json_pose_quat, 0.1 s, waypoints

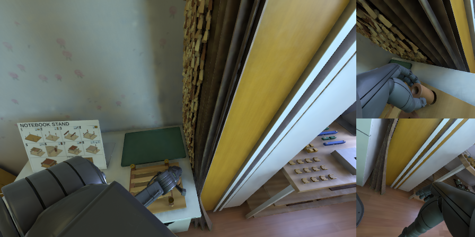R 222 -261 691, -9 -3 -100, 95 29 -10, 81, tips 13 -10 103, 18 89 104, 3 90 105, -11 90 102, -24 88 86. L 358 226 818, 0 0 -100, -97 -25 0, 24, tips 13 -21 104, 20 -58 105, 5 -58 105, -9 -36 47, -18 -35 43. Base. Head 35 45. Camera 117 47 1553, 58 41 -70, 58 -81 0
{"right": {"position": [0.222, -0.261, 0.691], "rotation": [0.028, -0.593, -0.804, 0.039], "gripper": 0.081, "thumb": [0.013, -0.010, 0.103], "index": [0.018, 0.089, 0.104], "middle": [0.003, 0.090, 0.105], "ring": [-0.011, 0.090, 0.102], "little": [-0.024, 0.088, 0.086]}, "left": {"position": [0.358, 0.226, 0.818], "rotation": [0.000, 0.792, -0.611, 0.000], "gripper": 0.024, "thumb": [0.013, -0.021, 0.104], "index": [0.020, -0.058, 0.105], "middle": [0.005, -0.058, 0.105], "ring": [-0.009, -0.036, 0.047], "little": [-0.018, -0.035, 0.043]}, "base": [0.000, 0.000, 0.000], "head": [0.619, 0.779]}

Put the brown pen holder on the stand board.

{"right": {"position": [0.223, -0.260, 0.692]}, "left": {"position": [0.358, 0.224, 0.810], "rotation": [0.004, 0.790, -0.613, -0.001], "gripper": 0.010, "thumb": [0.014, -0.038, 0.099], "index": [0.019, -0.049, 0.103], "middle": [0.005, -0.049, 0.102]}, "base": [0.000, 0.000, 0.001], "head": [0.617, 0.779]}
